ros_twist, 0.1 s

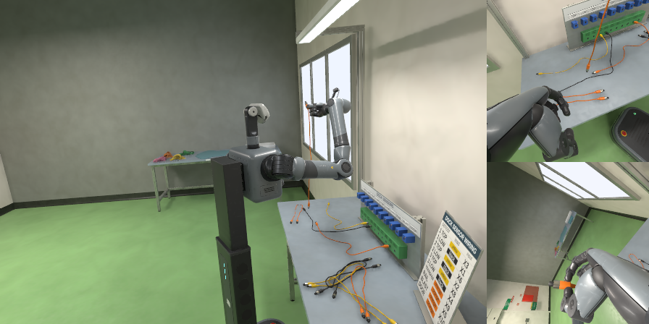R 446 84 746, -72 68 13, 58 70 -40, 1, tips 16 33 108, 25 56 109, 6 45 64, -14 43 56. L 392 410 202, -40 -17 -90, -88 37 32, 12, tips 17 -26 107, 26 -66 109, 6 -44 75, -13 -41 67. Base. Camera -612 -1361 849, 39 89 -22, 90 -42 -9

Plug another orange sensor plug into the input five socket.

right_twist: {linear: {x: 0.000, y: 0.000, z: 0.000}, angular: {x: 0.00, y: 0.00, z: 0.00}}
right_gripper: {position: 0.000}
right_thumb: {thumb_x: 0.000, thumb_y: 0.000, thumb_z: 0.000}
right_index: {index_x: 0.000, index_y: 0.000, index_z: 0.000}
right_middle: {middle_x: 0.000, middle_y: 0.000, middle_z: 0.000}
right_ring: {ring_x: 0.000, ring_y: 0.000, ring_z: 0.000}
left_twist: {linear: {x: 0.000, y: 0.000, z: 0.000}, angular: {x: 0.00, y: 0.00, z: 0.00}}
left_gripper: {position: 0.013}
left_thumb: {thumb_x: 0.000, thumb_y: 0.000, thumb_z: 0.000}
left_index: {index_x: 0.000, index_y: 0.000, index_z: 0.000}
left_middle: {middle_x: 0.000, middle_y: 0.000, middle_z: 0.000}
left_ring: {ring_x: 0.000, ring_y: 0.000, ring_z: 0.000}
cmd_vel: {linear: {x: 0.000, y: 0.000}, angular: {z: 0.00}}
